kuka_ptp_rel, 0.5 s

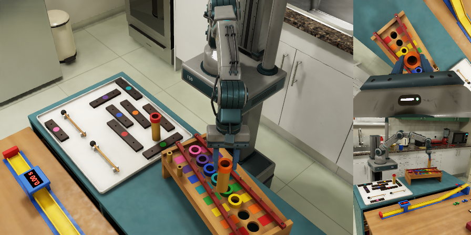R joints -40 43 10 60 -8 66 0, 544 479 312, 14 14 -98, 75 -66 1, 42. Torso joints 551. Base. Camera 1129 944 1181, -48 -55 -68, -75 66 0

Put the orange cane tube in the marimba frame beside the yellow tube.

PTP_REL {A1 -6.39, A2 8.90, A3 -0.79, A4 -7.96, A5 -1.35, A6 -1.17, A7 5.88}
GRIP(31.6)
